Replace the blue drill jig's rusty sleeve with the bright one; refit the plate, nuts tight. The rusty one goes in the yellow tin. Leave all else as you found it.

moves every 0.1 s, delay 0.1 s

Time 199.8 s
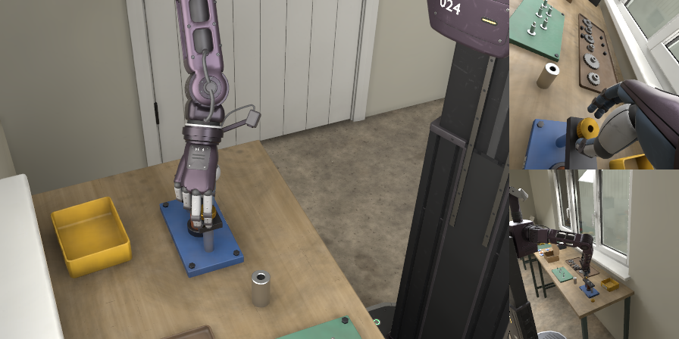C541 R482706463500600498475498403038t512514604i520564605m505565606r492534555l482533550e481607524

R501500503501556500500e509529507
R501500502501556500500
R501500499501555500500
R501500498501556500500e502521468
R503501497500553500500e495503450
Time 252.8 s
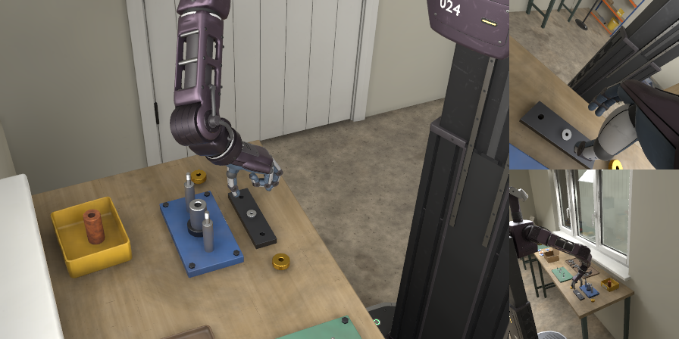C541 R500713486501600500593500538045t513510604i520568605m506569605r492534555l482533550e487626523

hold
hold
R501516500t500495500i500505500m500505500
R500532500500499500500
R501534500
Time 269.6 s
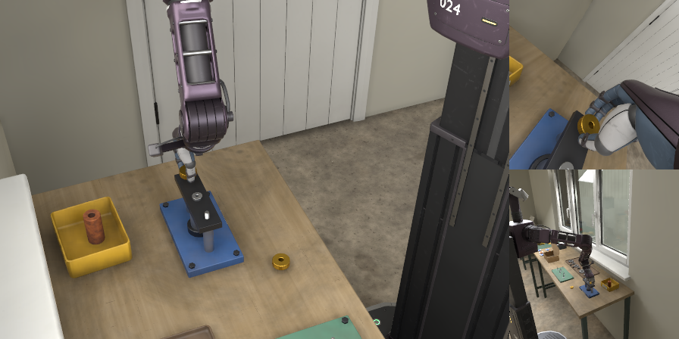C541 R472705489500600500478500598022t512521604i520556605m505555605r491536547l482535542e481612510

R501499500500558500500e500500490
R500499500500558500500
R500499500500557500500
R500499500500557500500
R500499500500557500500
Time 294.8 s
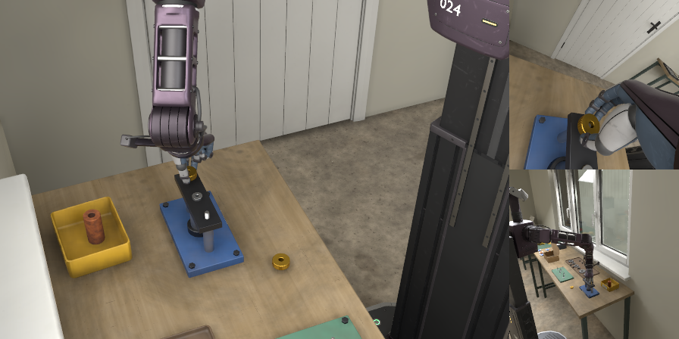C541 R472706489500600500534500594022t511522604i521556605m506557605r492534549l482533544e481612505

R501500501500555500500
R501500501500555500500
R501499501500555500500
R501499500500554500500t506525490i497488496r499501499l500501499
R501500500500555500500e503500527
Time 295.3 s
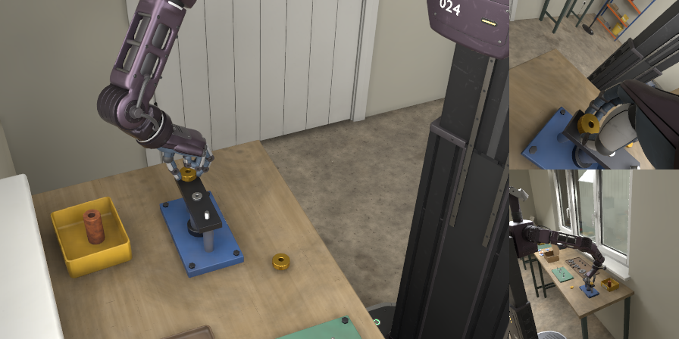C541 R472706489500600500597500523022t512522604i521556605m506557605r492535548l482534543e482616514

R501500500500555500500
R502499500500555500500
R502499500500555500500
R502500500500555500500
R502499500500555500500
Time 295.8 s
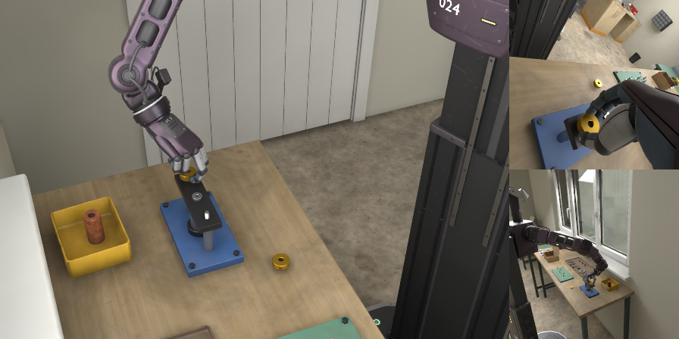C541 R472706489501600500572500430022t514522604i520557605m505557605r491536547l482535542e485614532

R502499500500555501500
R502499499500555501500t503525491
R502499499499555500500
R501499499499555500500
R501499499500554500500
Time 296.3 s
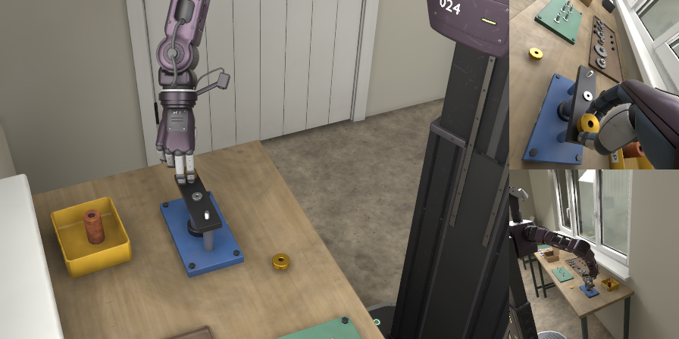C541 R472706489500600500480500402022t514522604i520557605m505557605r491536547l482535542e491609547

R501499498500554500500
R501499499500554500500
R501499499500555500500
R500500498500555500500
R500500498501554501500t502525491
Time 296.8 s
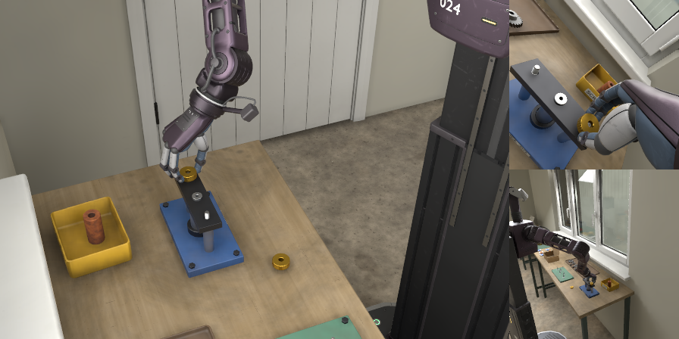C541 R472706489501600499411500455022t514522604i520557605m505557605r491536547l482535542e491612546

R500499499501554501500
R500500499501552500500e493518470
R501500498500543500500e490508468
R501500499500532500500e485493464
R500500499500526500500e483484462
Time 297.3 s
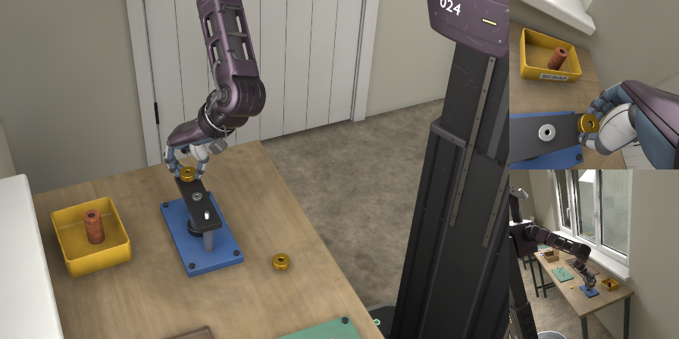C541 R472706489500600499411501545022t512523604i520557605m505557605r491536547l482535542e486619529

R500499500501524500500e487485466
R500499500501517500500
R500499500501508500500t503524491e498498491
Rt503518495i499491498m499492497r500501499
hold
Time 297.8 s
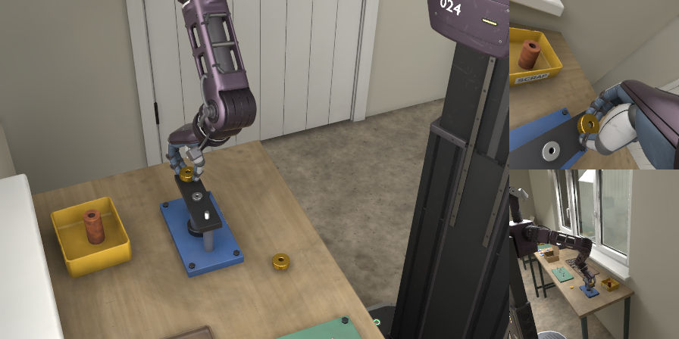C541 R472706489500600500424500565022t512522604i520557605m505557605r491536547l482535542e482615519

Rm500492497
R500499500500499500500t501509498i499496499m500497499
R501500500500498500500t500500499i500501500m501501500r500499500
R501500500500495500500t500498500i500503500m500503500
R501500500500490500500t500497500i500505500m500505500
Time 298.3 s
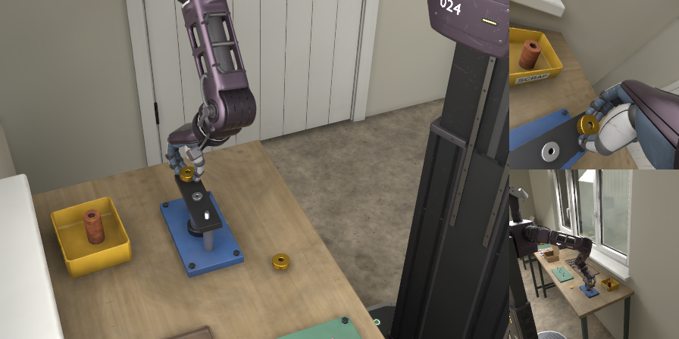C541 R472706489500600501422500563026t512519604i520558605m505558605r491536547l482535542e482615520

R501499500499477500500t500493500i500508500m500508500r500499502l500500502
R501500500499460500500t501493500i500505500m500505500r500499505l500499502e504495526
R502500499500450500500t501497500l501498505e509496539
R502499500500447501500l500499503e513496544
R501499500499446501500r500500502l501498503e515493543
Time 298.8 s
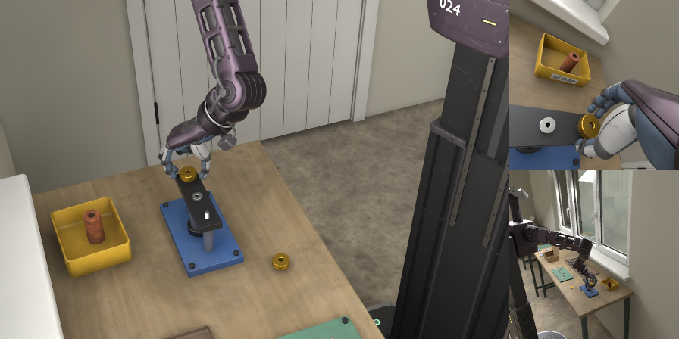C541 R472706489500600500400500498039t512513604i520564605m505565605r491534552l482533547e486613534

R501499500499446500500l501499502
R500499499500446500500r500500502l501499502
R500500499500446501500
R501500499499447500500r500500502l500500501
R501499499499448500500
